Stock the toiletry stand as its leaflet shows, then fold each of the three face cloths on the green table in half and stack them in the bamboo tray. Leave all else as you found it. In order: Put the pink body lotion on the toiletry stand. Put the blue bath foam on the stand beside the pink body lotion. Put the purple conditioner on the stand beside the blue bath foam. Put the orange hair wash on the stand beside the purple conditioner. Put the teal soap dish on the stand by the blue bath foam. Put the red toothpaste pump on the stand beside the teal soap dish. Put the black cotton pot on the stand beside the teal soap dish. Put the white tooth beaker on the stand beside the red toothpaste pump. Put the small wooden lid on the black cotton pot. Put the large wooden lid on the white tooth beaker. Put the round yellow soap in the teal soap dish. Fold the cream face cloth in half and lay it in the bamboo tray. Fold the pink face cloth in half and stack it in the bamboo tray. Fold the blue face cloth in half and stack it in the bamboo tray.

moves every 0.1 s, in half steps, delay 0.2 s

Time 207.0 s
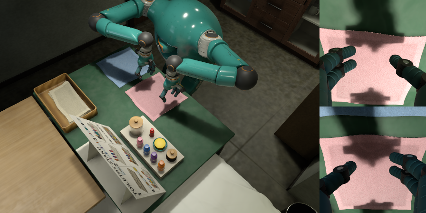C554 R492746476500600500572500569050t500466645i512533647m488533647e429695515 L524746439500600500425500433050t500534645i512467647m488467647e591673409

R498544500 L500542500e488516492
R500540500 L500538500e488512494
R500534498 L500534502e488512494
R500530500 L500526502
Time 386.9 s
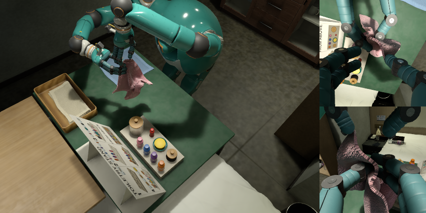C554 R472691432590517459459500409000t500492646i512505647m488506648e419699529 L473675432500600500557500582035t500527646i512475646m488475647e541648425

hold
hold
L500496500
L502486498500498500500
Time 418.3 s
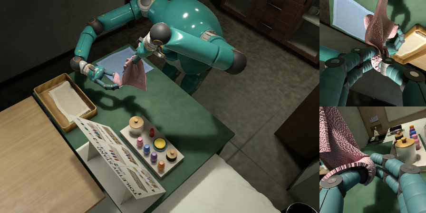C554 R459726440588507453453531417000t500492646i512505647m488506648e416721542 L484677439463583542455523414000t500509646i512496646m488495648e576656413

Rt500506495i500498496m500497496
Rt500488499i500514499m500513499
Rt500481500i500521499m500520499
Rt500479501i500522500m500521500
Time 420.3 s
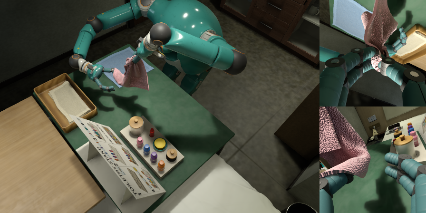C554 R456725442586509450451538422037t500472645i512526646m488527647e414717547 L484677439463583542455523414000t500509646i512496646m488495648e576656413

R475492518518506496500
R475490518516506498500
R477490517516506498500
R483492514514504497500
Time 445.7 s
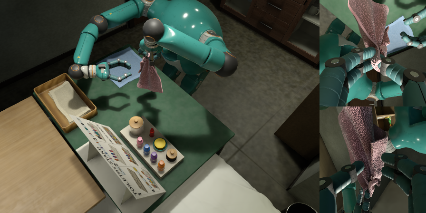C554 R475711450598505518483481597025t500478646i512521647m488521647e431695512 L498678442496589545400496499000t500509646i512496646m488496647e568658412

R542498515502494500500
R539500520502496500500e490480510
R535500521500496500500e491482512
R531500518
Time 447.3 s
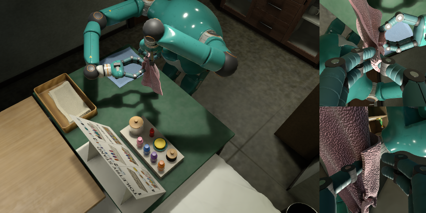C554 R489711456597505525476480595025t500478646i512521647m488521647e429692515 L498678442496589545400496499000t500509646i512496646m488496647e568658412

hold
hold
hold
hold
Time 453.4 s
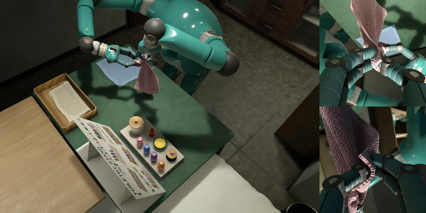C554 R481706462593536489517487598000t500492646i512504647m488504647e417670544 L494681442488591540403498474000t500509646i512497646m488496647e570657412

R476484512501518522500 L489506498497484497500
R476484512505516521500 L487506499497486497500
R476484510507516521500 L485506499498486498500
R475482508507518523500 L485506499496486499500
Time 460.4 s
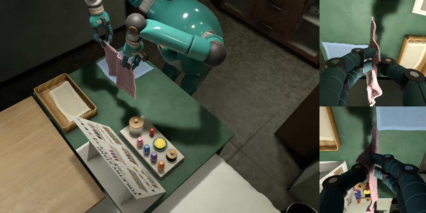C554 R446689471512598487572500569000t500492646i512504647m488504647e427648551 L478688437488598513426500433000t500509646i512497646m488496647e556651418

L508502490
R492502508 L508502490
R492502508 L508502490
R490500509 L508500490
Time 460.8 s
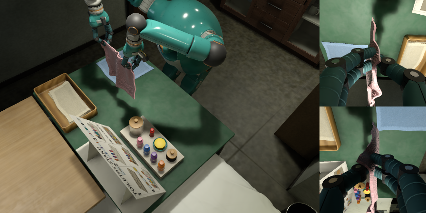C554 R446689471512598487572501569000t500492646i512504647m488504647e427648551 L478688436488598513425500433000t500509646i512497646m488496647e557651417

R490500509 L510500490
hold
R490502509 L510502490
hold
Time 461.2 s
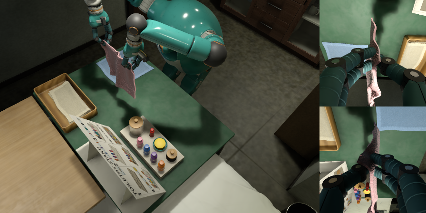C554 R446689471512598486572501570000t500492646i512504647m488504647e427648552 L478688436487598513425499433000t500509646i512497646m488496647e557651417

hold
hold
hold
hold
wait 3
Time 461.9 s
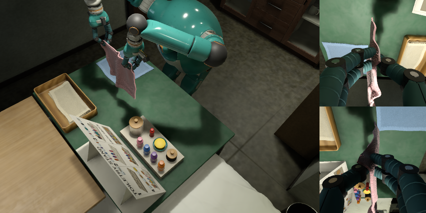C554 R445689471512598486572501570000t500492646i512504647m488504647e427648552 L479688436487598513425499433000t500509646i512497646m488496647e557651417

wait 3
R490500510 L508502488
R488500511 L509502488
R488500511 L511502487
R486500511 L511502485
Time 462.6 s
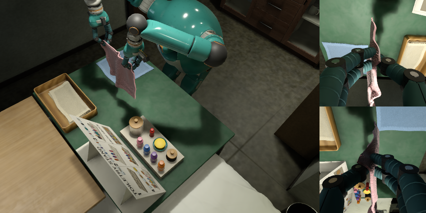C554 R445689471512598486572501570000t500492646i512503647m488504647e427648552 L478688436487598513425499434000t500509646i512497646m488496647e557651417

R487500513 L511502485
R485502514 L513502485
L513502485
R485502514 L512502483
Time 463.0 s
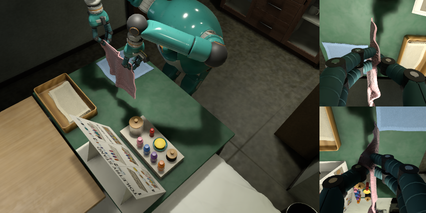C554 R445689472513598486572501570000t500492646i512503647m488504648e427648552 L479688436487598514425499434000t500509646i512497646m488496647e558651417

hold
R483500514 L512502483
hold
R484502512
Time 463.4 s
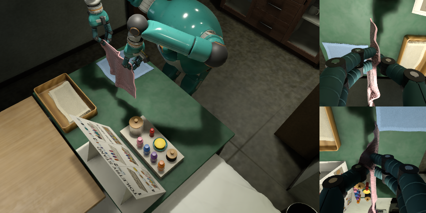C554 R445689472513598486572501570000t500492646i512503647m488504648e426648553 L479688436487598514425499434000t500509646i512497646m488496647e558651417

hold
hold
hold
hold
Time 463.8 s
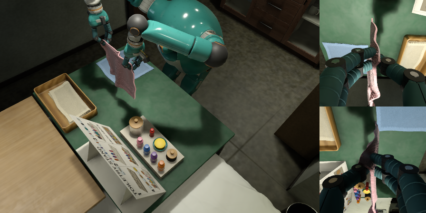C554 R445689472513598486572501570000t500492646i512503647m488504648e426648553 L479688436487598514425499434000t500509646i512497646m488496647e558651417

hold
hold
hold
hold
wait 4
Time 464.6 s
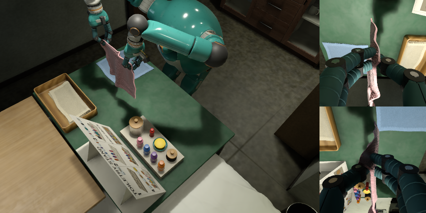C554 R445689472513598486572501570000t500492646i512503647m488504648e426648553 L479688436487598514425499434000t500509646i512497646m488496647e558651417

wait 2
R483502516 L516502480
R480502519 L518502480
R478500519 L519504477
R480500519 L519502477
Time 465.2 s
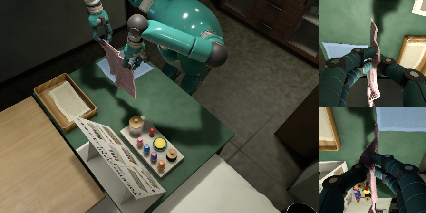C554 R445689472513598486572501570000t500492646i512503647m488504648e426648553 L479688435487598514425499434000t500509646i512497646m488496648e558651417

R478502519 L519502477
L519504477
R477502517 L517504478
hold
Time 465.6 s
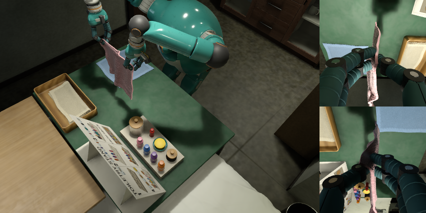C554 R444689473513598486571501570000t500492646i512503647m488504648e426648554 L480688435487598514425499434000t500509646i512497646m488496648e560652416

hold
hold
hold
hold
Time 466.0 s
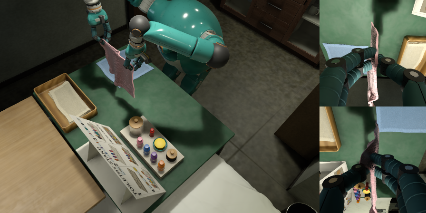C554 R444689473513598486571501570000t500492646i512503647m488504648e426649554 L480688435487598514425499434000t500509646i512497646m488496648e560652416

hold
hold
hold
hold
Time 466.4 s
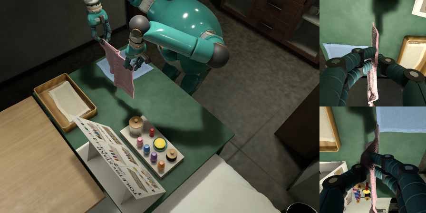C554 R444689473513598486571501570000t500492646i512503647m488504648e426649554 L480688435487598514425499434000t500509646i512497646m488496648e560652416

hold
hold
hold
hold
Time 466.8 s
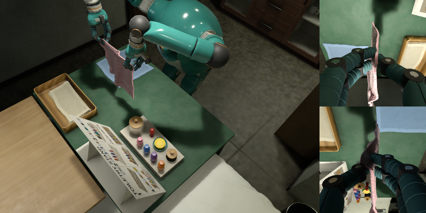C554 R444689473513598486571501570000t500492646i512503647m488504648e426649554 L480688435487598514425499434000t500509646i512497646m488496648e560652416

hold
hold
hold
hold
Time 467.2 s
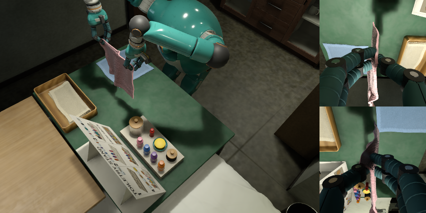C554 R444689473513598486571501570000t500492646i512503647m488504648e426649554 L480688435487598514425499434000t500509646i512497646m488496648e560652416

hold
hold
hold
R483502514 L512504481
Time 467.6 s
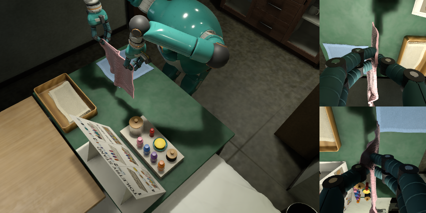C554 R444689473513598486571501570000t500492646i512503647m488504648e426649554 L480688435487598514425499434000t500509646i512497646m488496648e560652416

R486502509 L509504486
R489502507 L506502490
R494502501 L503502493
R500502498 L498502498
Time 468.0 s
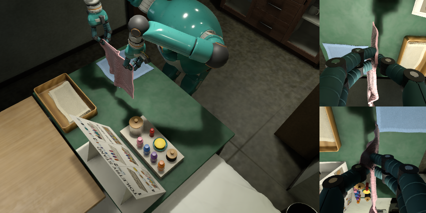C554 R444689473513598486572501570000t500492646i512503647m488504648e426648553 L480688435487598514425500434000t500509646i512497646m488496648e559652417

R503502495 L495502503
R505500493 L493500506
R506500492 L493500506t500478488
R509500494 L493500506
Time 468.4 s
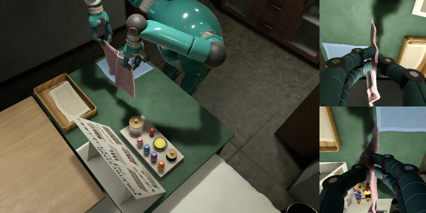C554 R445689471512598487572500569000t500492646i512503647m488504648e427648551 L478689436488598513426500433000t500508645i512497646m488496647e556651417

R507500494 L495500505
L497498505
hold
hold
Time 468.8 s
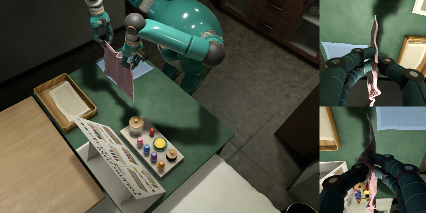C554 R447689470512598487572500569000t500493646i512503647m488504648e427648550 L477688437488599513426500433000t500508645i512497646m488497647e555651418

hold
hold
hold
hold
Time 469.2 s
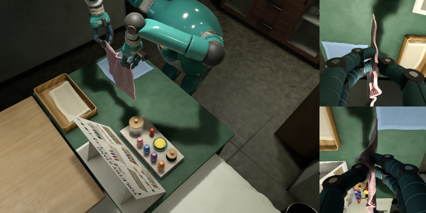C554 R447689470512598487572500569000t500493646i512503647m488504648e427648550 L477688437488598513426500433000t500508645i512497646m488497647e555651418

hold
hold
hold
hold
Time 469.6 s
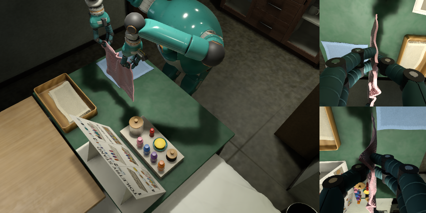C554 R447689470512598487572500569000t500493646i512503647m488504648e427648550 L477688438488598513426500433000t500508645i512497646m488497647e555651418

hold
hold
hold
hold
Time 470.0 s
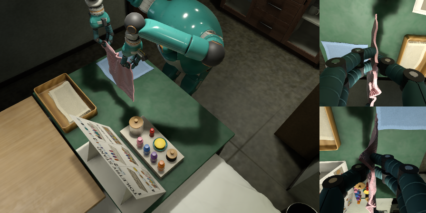C554 R447689470512598487572500569000t500493646i512503647m488504648e427648550 L477688438488598513426500433000t500508645i512497646m488497647e555651418

hold
hold
hold
hold
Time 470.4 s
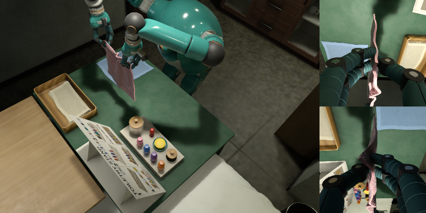C554 R447689470512598487572500569000t500493646i512503647m488504648e427648550 L477688438488598513426500433000t500508645i512497646m488497647e555651418

hold
hold
hold
hold
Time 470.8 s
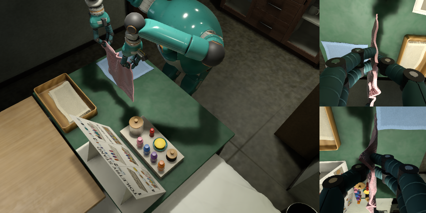C554 R447689470512598487572500569000t500493646i512503647m488504648e427648550 L477688438488598513426500433000t500508645i512497646m488497647e555651418

hold
hold
hold
hold
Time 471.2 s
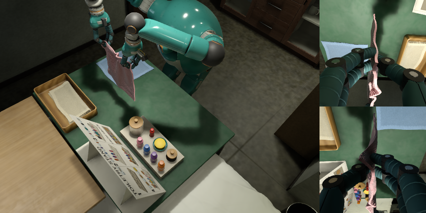C554 R447689470512598487572500569000t500493646i512503647m488504648e427648550 L477688437488598513426500433000t500508645i512497646m488497647e555651418

hold
hold
R496498499 L494500499
R491496498498502502500 L489498498498500502500
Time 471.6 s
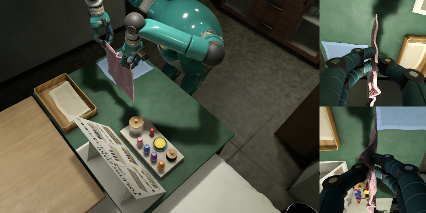C554 R447689470512598487572500569000t500493646i512503647m488504648e427648550 L477688437488598513426500433000t500508645i512497646m488497647e555651418

R481496498497502505500 L481496498495500503500
R473494498495502507500 L473492498493498506500
R466492495494502510500 L465492498491498506500
R462490494492502512500 L460492497490498509500
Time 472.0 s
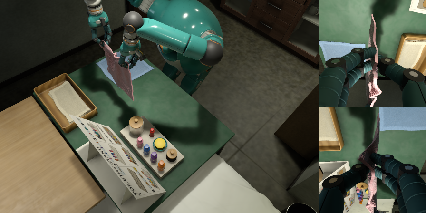C554 R443688469509598485573504568000t500492646i512503647m488504648e427648551 L473687437486598510426496433000t500508645i512497646m488497647e553650419

R455490494492502512500 L456492496490498509500
R454490494492502512500 L452490497488498509500
R452492495492502512500 L450492497488498509500e471488519
R452494495491502512500 L450492497490498510500e471488519
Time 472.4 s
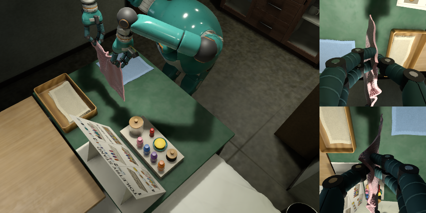C554 R434686468500598480573514567000t500492646i512503647m488504648e427648552 L464686436480598502428486432000t500508645i512497646m488497647e546649422

R455496494492502510500 L452494495490498510500
R457498493494502510500 L455498494492498508500
R455498494492502508500 L457498493492498508500
R455500494492502508500 L455500494492498508500
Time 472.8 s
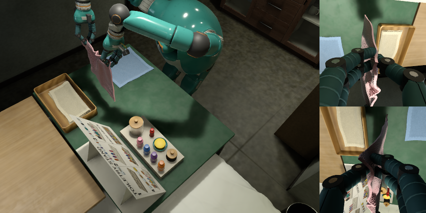C554 R424685466492596474572523565000t500492646i512503647m488504648e426648554 L453684435474596495430477433000t500508645i512497646m488497647e540647426

R454500494494502508500 L454500494492498508500
R451500493494502508500e498502502 L451500493493498506500
R449502491494502508500 L449500491494498508500
R447500494494502508500 L447502492494500508500
